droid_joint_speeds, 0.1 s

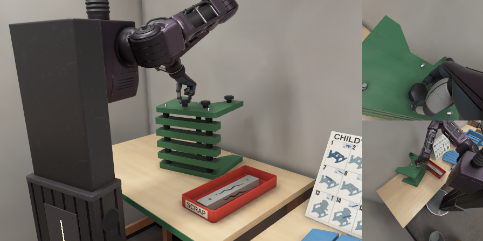R joints 115 20 -128 127 63 -72 131, 433 -51 1047, -6 3 -100, 94 -33 -7, 17, tips 13 19 104, 13 60 105, 5 36 58, -8 34 52, -17 33 47. Torso joints 762. Base. Camera -625 -671 1290, 83 50 -26, 51 -86 -4

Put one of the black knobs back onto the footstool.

[0.04, 0.02, 0.03, 0.00, 0.06, -0.01, -0.05, 0.97, 0.000, 0.000, 0.000, 0.000, 0.000, 0.000, 0.000, 0.000, -0.017, 0.001, -0.002, -0.021, 0.003, 0.000, -0.011, 0.000, 0.000, 0.000, 0.00]
